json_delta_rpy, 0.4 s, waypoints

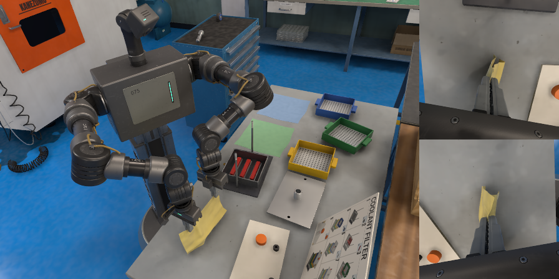R 541 -99 118, 3 2 -100, -89 -45 -3, 2. L 461 59 118, 2 1 -100, 90 44 3, 2. Base. Camera 1153 -276 1041, -69 34 -64, 51 86 -9

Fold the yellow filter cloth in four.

{"right": {"position": {"x": -25.7, "y": -13.8, "z": -20.0}, "rotation": {"roll": -0.7, "pitch": 1.3, "yaw": -0.5}, "grip": 0.00}, "left": {"position": {"x": -25.7, "y": -13.8, "z": -20.0}, "rotation": {"roll": -0.7, "pitch": 1.6, "yaw": -0.4}, "grip": 0.00}, "base": {"forward": 0.3, "left": 0.0, "turn_left": -0.1}}
